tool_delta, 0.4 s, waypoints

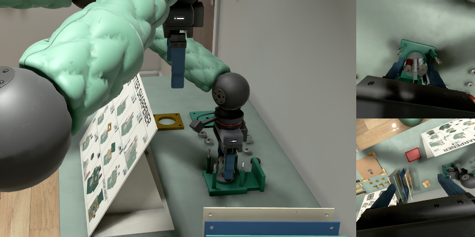R 4 402 959, 0 100 0, -7 0 100, 110. L 135 791 1253, 0 100 0, -16 -1 99, 60. Camera 845, 1 46 89, 100 -2 0

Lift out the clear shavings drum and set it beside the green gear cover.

R500500500 L502513383500500500494
